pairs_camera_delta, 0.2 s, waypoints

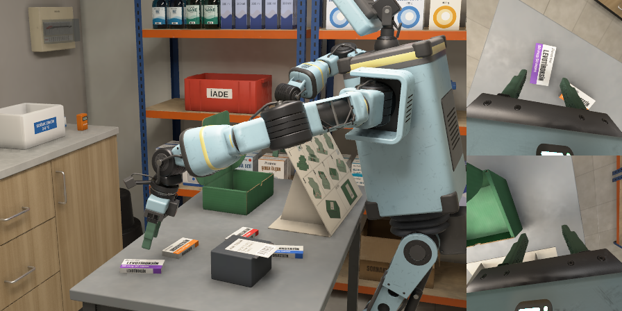R 166 -16 2158, -12 95 29, 41 -22 88, 68. L -206 206 1501, -27 92 27, 10 -25 96, 68. Base. Camera 641, -1 -97 -24

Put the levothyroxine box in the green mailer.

R: position x=+0 y=+0 z=+0 rotation rx=-0.2 ry=+0.4 rz=+0.0 | L: position x=-6 y=+10 z=-2 rotation rx=-0.3 ry=-0.8 rz=+0.6 | base forward=+0 left=+0 turn_left=+0.0
